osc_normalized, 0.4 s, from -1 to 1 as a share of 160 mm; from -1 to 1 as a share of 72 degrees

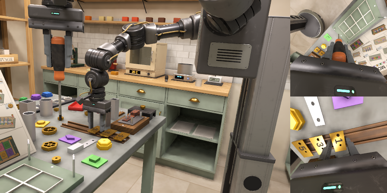R 510 60 27, 0 0 -100, 98 -21 0, 46. L 460 400 329, 0 0 -100, 93 37 0, 29. Base. Camera 161 867 388, 18 -95 -24, -98 -20 7

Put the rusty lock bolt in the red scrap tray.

[-0.214, -0.058, 0.237, 0.000, 0.000, 0.000, 0.16, 0.000, 0.000, 0.000, 0.000, 0.000, 0.000, 1.00, 0.000, 0.000, 0.000]
